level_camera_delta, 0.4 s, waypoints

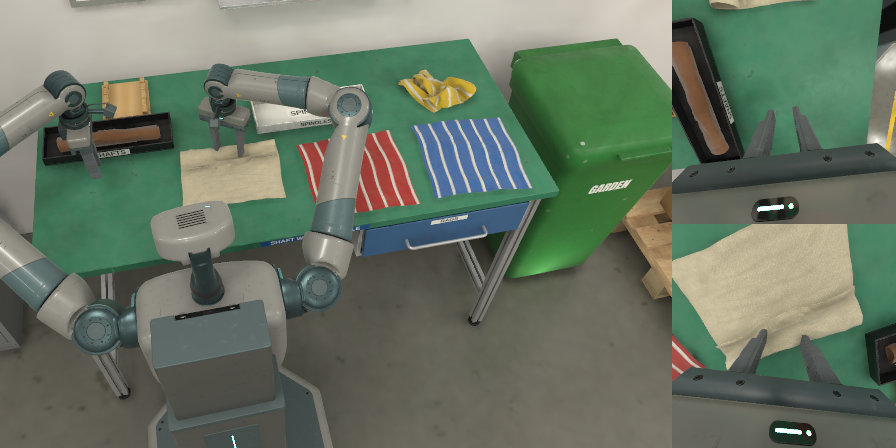R -242 1294 1238, -1 100 7, -96 -3 29, 60. L -561 1216 1079, 0 100 0, 24 0 -97, 32. Base. Camera 2195, 4 80 60, 100 -5 0

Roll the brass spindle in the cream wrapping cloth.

R500505500 L500500500
